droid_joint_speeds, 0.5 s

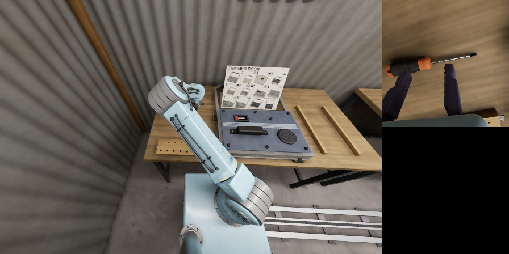R joints -50 58 -50 101 53 43 145, 611 152 98, 25 -4 -97, -15 -99 1, 50. Torso joints 565. Base. Head 0 55. Camera 12 185 742, 57 0 -82, 0 -100 0

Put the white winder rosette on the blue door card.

[0.22, 0.27, 0.39, -0.88, -0.06, -0.03, -0.58, 0.31, 0.000, 0.000, 0.000, 0.000, 0.00, 0.00]
